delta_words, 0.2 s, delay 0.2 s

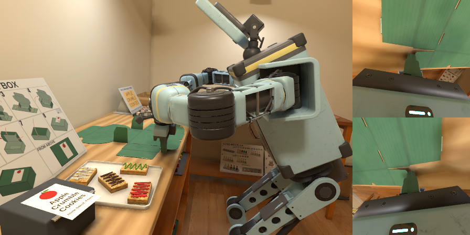R 25 307 1183, -4 96 -29, 15 29 95, 0. L -30 306 820, 5 96 29, 15 -29 94, 0. Base. Camera 326, 1 22 98, 100 -5 0

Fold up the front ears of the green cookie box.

R left 4 up 29 near 28 tipnear 5 tipleft 1 L right 6 up 29 away 29 tipaway 4 tipright 1 open 1
